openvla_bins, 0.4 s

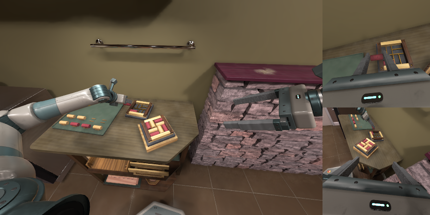R 263 17 392, -58 16 80, 60 -58 55, 128. L -244 -43 753, 15 8 99, 98 14 -16, 50. Base. Camera 1368, 0 -75 -66

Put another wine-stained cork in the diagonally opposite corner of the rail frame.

128 128 128 128 128 128 255 189 118 149 127 130 130 79 128 128 128
